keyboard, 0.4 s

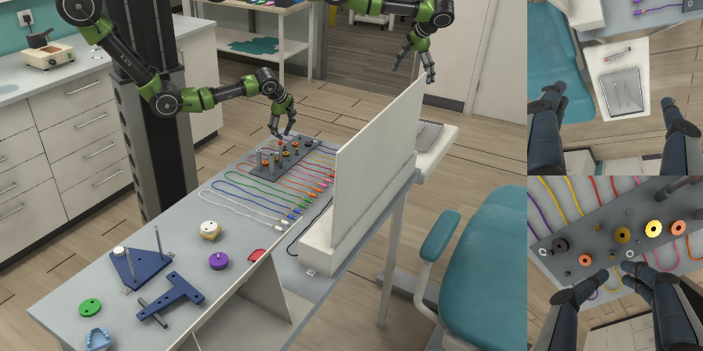R 44 828 1532, -1 100 0, -82 -1 -57, 16, tips 0 -17 146, 12 16 147, -12 16 147. L 505 615 1553, -1 100 0, -63 -1 77, 126, tips 0 75 145, 12 -74 147, -12 -74 147. Base. Camera 909, -2 55 83, 100 3 0

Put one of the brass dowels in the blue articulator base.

R> d1 f10 x1
